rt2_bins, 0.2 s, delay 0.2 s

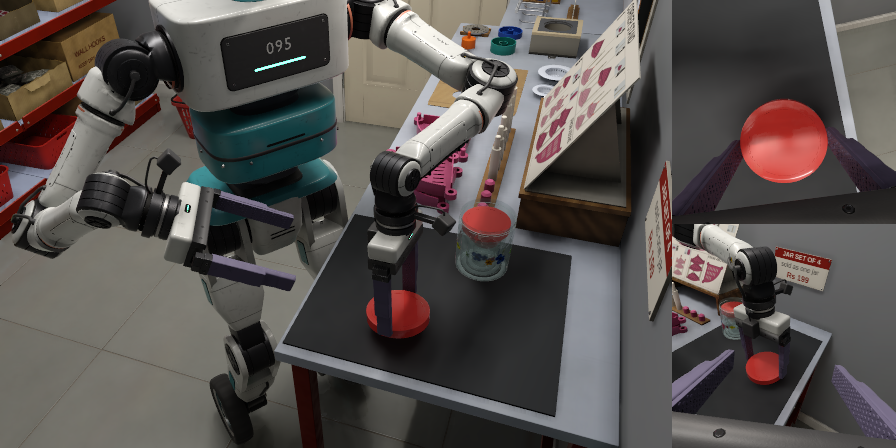R 438 -154 237, 40 81 -44, 90 -44 0, 128. L 481 25 50, 11 -4 -99, 55 -83 9, 109. Base. Camera 1070 -412 814, -69 38 -62, 51 86 -4

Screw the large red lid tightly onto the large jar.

0 128 128 128 128 128 128 0 125 155 156 107 112 166 58 128 128 128
